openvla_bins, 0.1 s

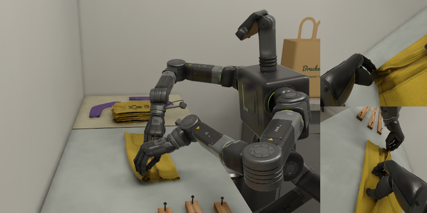R -6 177 1289, -1 95 31, -14 30 -94, 50, tips 15 15 124, 21 79 126, 4 80 125, -13 79 122, -27 82 109. L -54 216 1091, -33 91 26, 93 27 24, 0, tips 16 -45 121, 20 -60 125, 4 -58 125, -13 -53 122, -28 -55 109. Base. Camera 587, 1 -95 -31

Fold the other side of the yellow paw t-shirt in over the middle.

128 128 128 128 128 128 134 128 128 128 128 128 128 128 128 128 128 128 128 128 128 128 126 129 128 129 129 124 0 128 128 128 128 128 128 128 128 128 128 128 128 128 128 128 128 128 128
